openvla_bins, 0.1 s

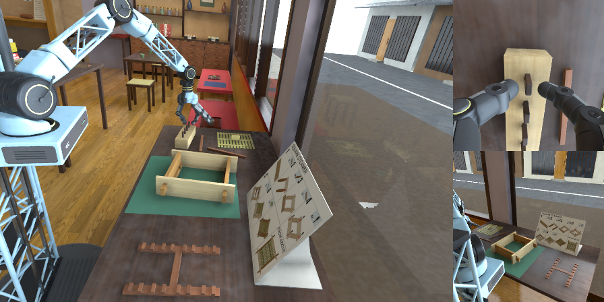R -221 -176 1583, -1 90 44, 100 5 -7, 24, tips 0 -25 176, 30 123 159, 0 22 178, -30 125 157. Camera 663, 9 -89 -45

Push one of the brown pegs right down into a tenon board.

128 129 129 128 128 128 40 128 128 128 128 128 128 128 128 128 128 128 128
